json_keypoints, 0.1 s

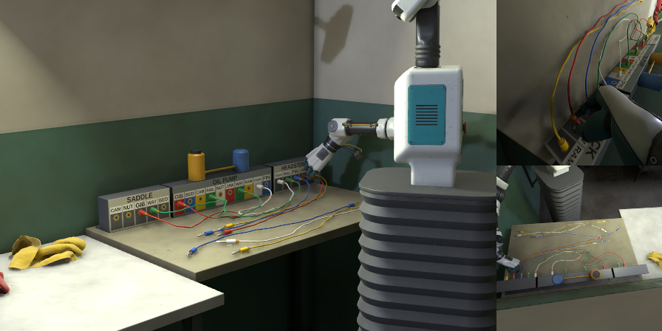R 449 -672 875, 47 -56 -69, 43 82 -37, 1, tips 15 36 125, 16 59 126, 7 44 67, -10 42 59, -22 40 54. Base. Camera -96 1880 1442, 29 -94 -20, -95 -30 -1
{"arm": {"points": [393.0, -605.2, 957.1, 444.6, -680.3, 878.4, 453.4, -663.4, 870.7], "thumb": [14.7, 36.2, 124.6], "index": [16.3, 59.2, 126.3], "middle": [6.6, 44.2, 66.7], "ring": [-9.8, 41.5, 59.4], "little": [-21.6, 40.3, 53.9]}, "base": [0.0, 0.0, 0.000]}

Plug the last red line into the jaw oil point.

{"arm": {"points": [397.9, -608.7, 958.0, 449.9, -683.3, 879.1, 458.5, -666.8, 871.7], "thumb": [16.8, 58.6, 115.8], "index": [20.2, 35.8, 116.4], "middle": [6.6, 44.1, 64.5], "ring": [-10.4, 42.6, 57.1], "little": [-21.4, 41.4, 52.0]}, "base": [0.1, 0.0, 0.000]}
